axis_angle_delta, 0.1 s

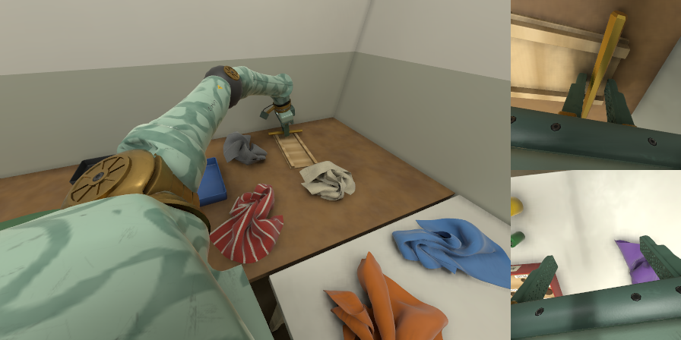R 302 -360 182, 0 1 -100, 0 100 1, 110. L 629 622 25, 29 5 -95, 26 96 13, 26. Base. Head 62 42. Camera 183 74 414, 35 66 -67, 88 -47 0

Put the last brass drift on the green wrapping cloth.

right position: 0.0 0.0 0.0
left position: 0.0 0.0 0.0; rotation: 0.91 -0.42 0.00 0.5; gripper: 1.9
base: 0.0 0.0 0.0
head: -0.1 0.0
